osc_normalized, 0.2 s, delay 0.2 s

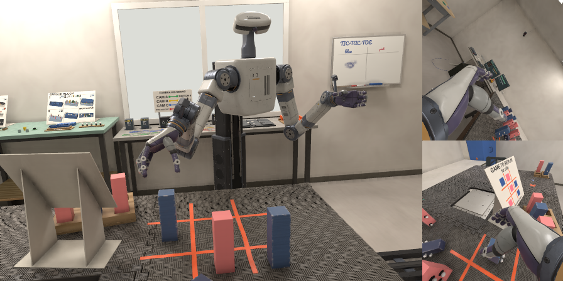R 402 -741 229, 54 -28 -80, -46 -89 0, 79, tips 15 0 125, 21 94 126, 4 93 126, -12 94 122, -28 94 107. L 506 131 361, 37 -92 16, -93 -38 -1, 96, tips 15 12 123, 21 -106 124, 4 -106 125, -13 -107 122, -28 -104 102. Base. Camera 1175 -1172 534, -75 61 -25, 64 77 -5

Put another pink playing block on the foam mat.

[-0.286, -0.045, -0.008, 0.006, 0.006, 0.019, -0.64, 0.000, 0.000, 0.000, 0.000, 0.000, 0.000, 0.000, 0.000, 0.000, 0.000, 0.000, 0.000, 0.000, 0.000, 0.000, 0.000, 0.000, 0.000, 0.000, 0.000, 0.000, -1.00, 0.000, 0.000, 0.000, 0.000, 0.000, 0.000, 0.000, 0.000, 0.000, 0.000, 0.000, 0.000, 0.000, 0.000, 0.000, 0.000, 0.000, 0.000]
